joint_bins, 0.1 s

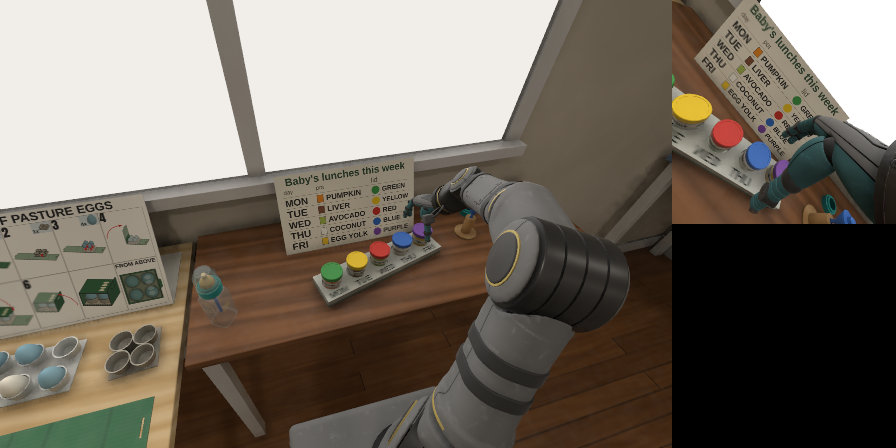R joints 57 21 29 99 23 35 -55, 507 -192 175, 0 0 -100, 99 13 0, 81, tips 13 -8 104, 20 86 105, 6 87 105. Torso joints 501. Base. Camera 20 139 698, 71 -17 -69, -24 -97 0

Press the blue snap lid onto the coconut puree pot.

130 123 128 129 130 132 128 255 128 128 128 128 128 128 128 128 128 128 128 128 128
